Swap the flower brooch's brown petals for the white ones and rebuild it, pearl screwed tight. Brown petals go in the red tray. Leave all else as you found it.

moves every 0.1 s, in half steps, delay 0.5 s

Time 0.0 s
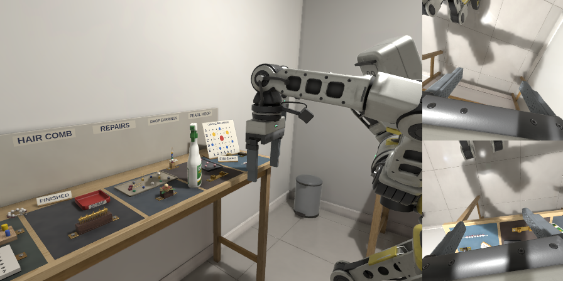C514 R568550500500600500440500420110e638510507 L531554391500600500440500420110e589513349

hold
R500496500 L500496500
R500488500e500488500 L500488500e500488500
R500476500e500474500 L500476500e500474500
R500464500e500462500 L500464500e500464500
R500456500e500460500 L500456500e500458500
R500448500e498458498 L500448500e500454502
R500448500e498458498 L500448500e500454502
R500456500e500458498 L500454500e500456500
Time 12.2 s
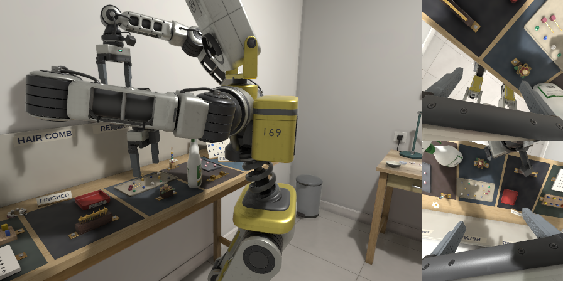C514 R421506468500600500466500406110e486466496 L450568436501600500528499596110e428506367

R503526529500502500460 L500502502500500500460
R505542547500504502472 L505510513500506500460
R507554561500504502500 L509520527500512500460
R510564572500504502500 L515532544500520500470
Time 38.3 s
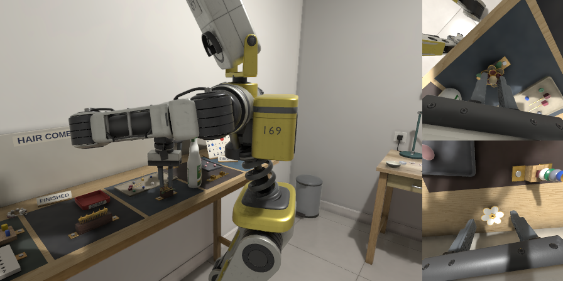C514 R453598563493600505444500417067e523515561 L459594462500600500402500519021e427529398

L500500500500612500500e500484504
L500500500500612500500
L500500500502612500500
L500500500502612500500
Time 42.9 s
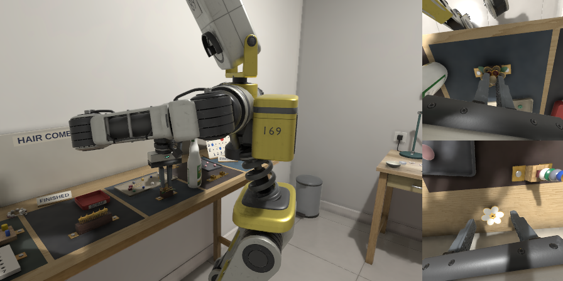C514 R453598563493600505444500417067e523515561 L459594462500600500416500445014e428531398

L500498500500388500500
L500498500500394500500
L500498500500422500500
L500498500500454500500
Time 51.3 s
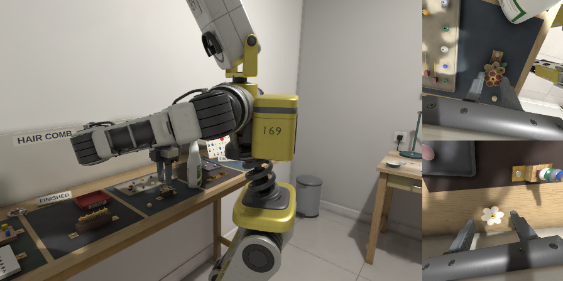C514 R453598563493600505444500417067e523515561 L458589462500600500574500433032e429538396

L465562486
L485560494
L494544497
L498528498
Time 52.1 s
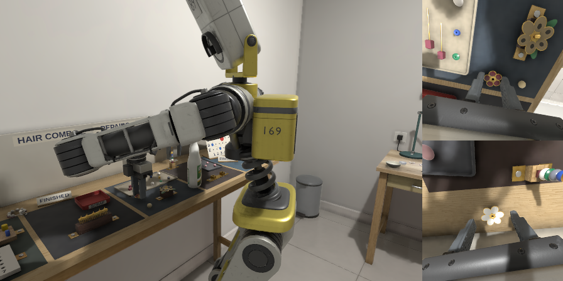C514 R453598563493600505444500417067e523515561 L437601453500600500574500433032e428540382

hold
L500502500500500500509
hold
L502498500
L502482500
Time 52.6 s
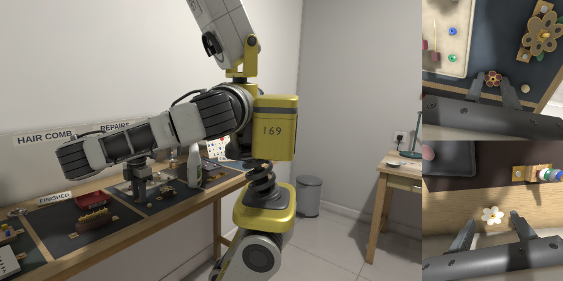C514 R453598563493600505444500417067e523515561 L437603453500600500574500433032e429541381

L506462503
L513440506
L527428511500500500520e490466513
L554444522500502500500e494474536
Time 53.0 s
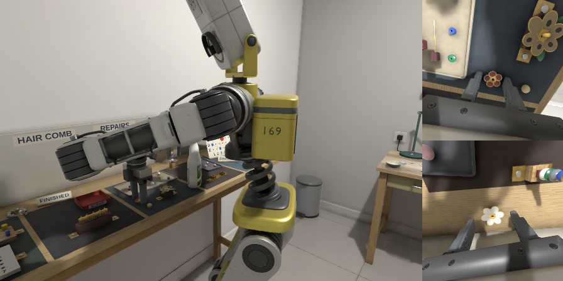C514 R453599563493600505444500417067e523515561 L437604453500600500574500433041e429542381

L581470534
L587492534
L575504531
L546518517
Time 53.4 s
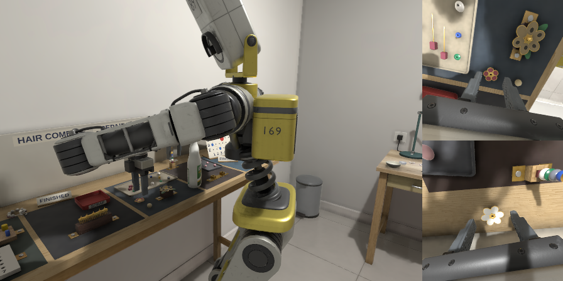C514 R453598563493600505444500417067e523515561 L439594454500600500574500433047e428539382

L519524508500502498500
L504518502
hold
hold
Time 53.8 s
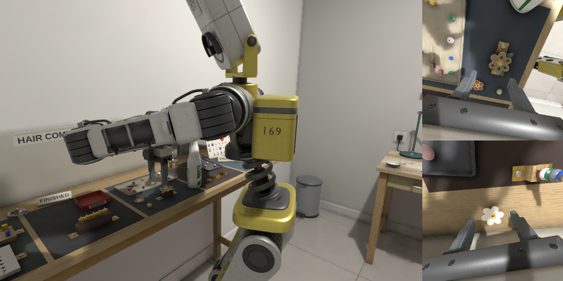C514 R453598563493600505444500417067e523515561 L457589461500600500574500432061e428537395

hold
R496512504 L498510500500498500497
R493524505500498500497 L498520498
R495528505 L498524500500498500497
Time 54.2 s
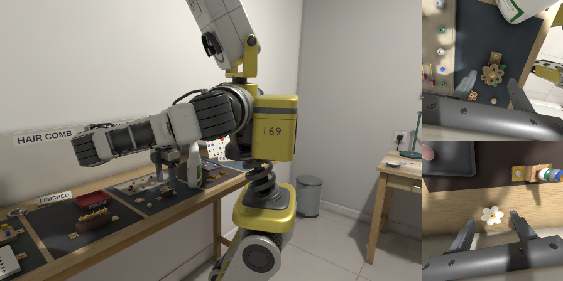C514 R453598563493600505444500417067e523515561 L459592462500600500573500432061e429539396

R498522502500500500497 L500520500500498502497
R500512500 L500512500500498500497
R500504500500500500497 L500504500500500500500
hold
R500502500500500500497 L500500500500500500497
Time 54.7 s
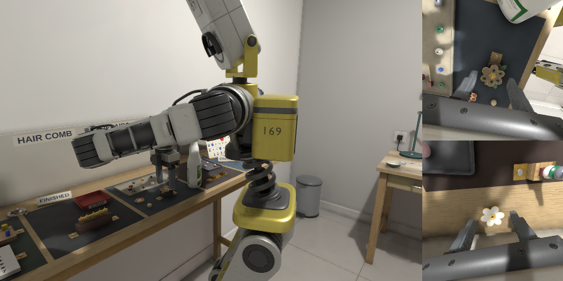C514 R452601563493600505444500417064e522516561 L459594462500600500574500432058e430540396

hold
R500502500500500500497 L500500500500500500497
hold
R500502500500500500497 L500500500500500500497
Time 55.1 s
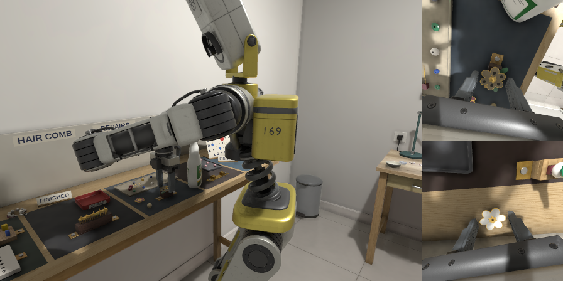C514 R452604564493600505444500417058e520517561 L459597462500600500574500433053e430542396

hold
R500502500500500500497 L500500500500500500497
hold
hold
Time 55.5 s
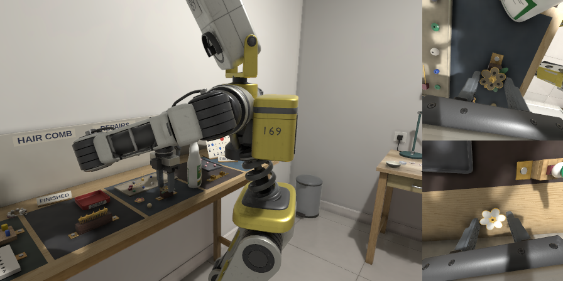C514 R452604564493600505444500417052e520517561 L459597462500600500574500433047e430542396

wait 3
R500494500 L500492502
R500486500 L500484502
R500480500 L500480500
R500480500 L500482500
R500482500 L500482500
R500484500 L500484500
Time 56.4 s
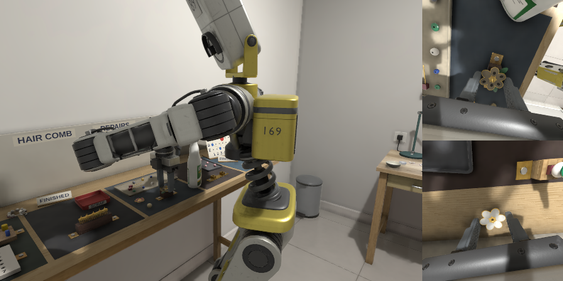C514 R452604564493600505444500417049e520517561 L459597462500600500574500433045e430542396

R500490500 L500490500
hold
hold
hold
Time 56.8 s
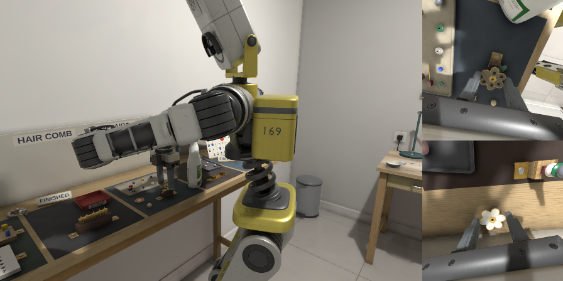C514 R452600564493600505444500417049e522516561 L459593462500600500574500433045e430540396

R498482498 L492488499500494500500
R495464493500502500500 L480478496500488500500e493482489
R483454476 L453484490500482500500e492480479
R469456454500504500500 L425494487500478500500
R454472432500504500500 L407500485500474500500
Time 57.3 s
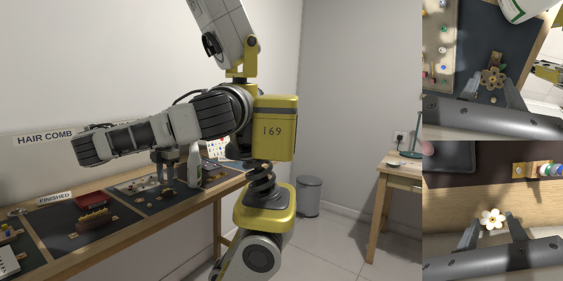C514 R452598564493600505444500417049e522516561 L459591462500600500574500433045e429539396

R447490417500504500500e436486480 L401500482500470500500
R450500408500504500500e432486476 L397500482500470500500
R461500403500504500500 L397500482500470500500
R480502399500504500500 L399500482500470502500
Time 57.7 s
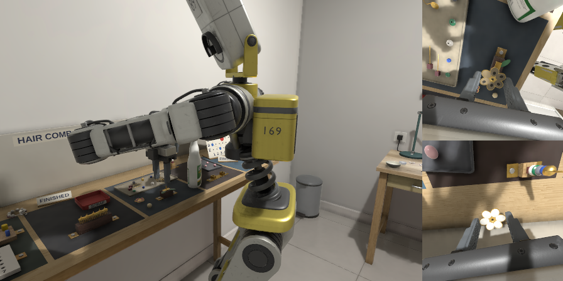C514 R450592561493600505443500418049e522513561 L454588461500600500579500439045e428537394

R498500397500504500500 L399500484500472502500
R516500397500504500500 L399500484500472502500
R528500399498504500500 L401502484500470500500
R532500399498504500500e472488481 L415508486500472500500e499490512
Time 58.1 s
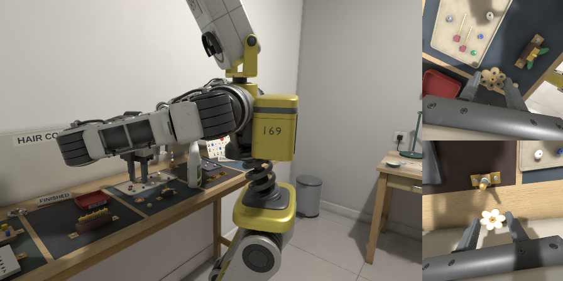C514 R440588544493600505441500419049e510510557 L433588458500600500590500457045e427535386

R534500401500504500500e465486476 L433516488500476502500
R534500401500504500500e459490471 L461524493500482502500
R534500399498504500500e456496467 L484526498500490502500
R534500399498504500500e451496458 L498518500500496502500
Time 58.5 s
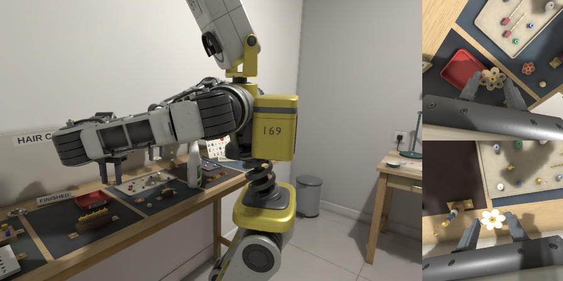C514 R439588522493600506438501421049e501509553 L411588454500600500598500478045e427534384

R534500399500504500500 L500506500
R534500399500504500500
R534500401498504500500
R531502411498504500500
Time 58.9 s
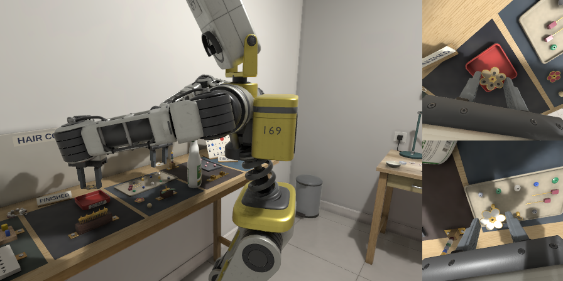C514 R446588500493600506436500423049e494507548 L396591451501600500600499496045e427533386

R525506424
R518516452500502500500
R507522479500502500500
R500518496
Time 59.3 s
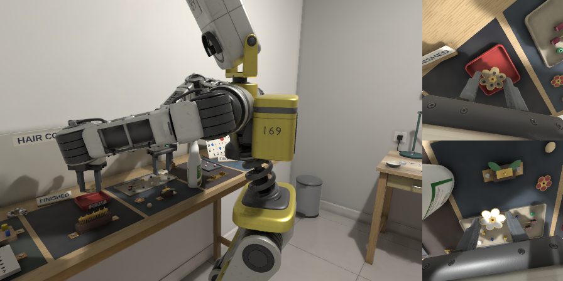C514 R454588476493600506434500425049e479506534 L396593451500600500600500498045e427534386

hold
hold
hold
R500506500 L502514500
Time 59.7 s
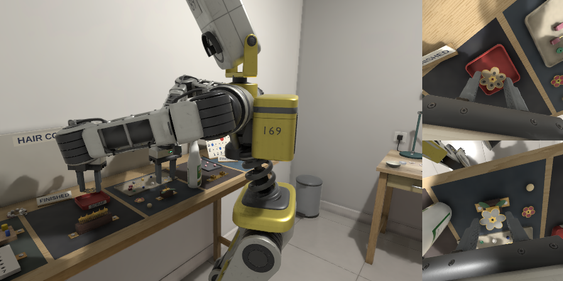C514 R459590463493600506432500426049e473508525 L396593451500600500600500498045e427534386

R500512500 L502530502
R500514500 L502538502
R500514502 L502536502
R500516500 L502528500502500500500
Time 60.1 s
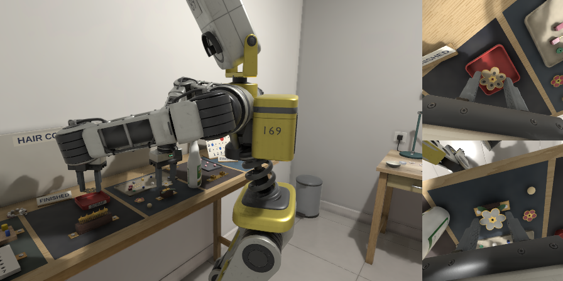C514 R459592462494600506432500427049e473510525 L396593451500600500600500498045e427534386

R500516500 L500518500
hold
R500502500
hold
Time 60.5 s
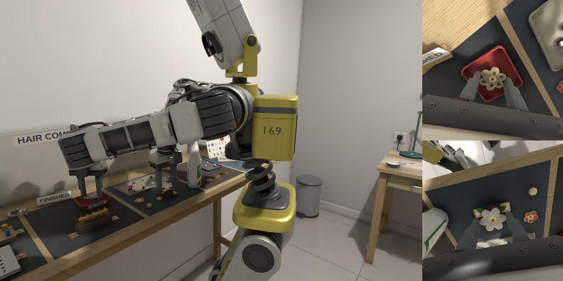C514 R459594462493600506432500427049e472511524 L396599451500600500600500498045e428537387

hold
R500500500500500500510
hold
L500502500
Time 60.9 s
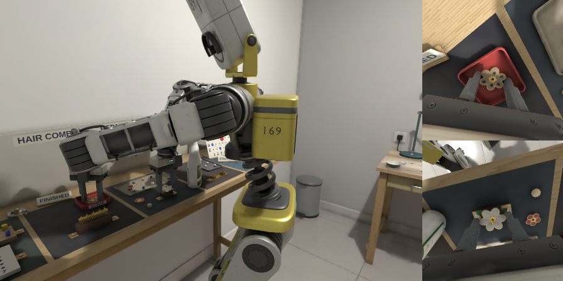C514 R459597462493600506432500427049e472513524 L396603451500600500600500498045e428539387

hold
L500502500500500500509
hold
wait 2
R500490502
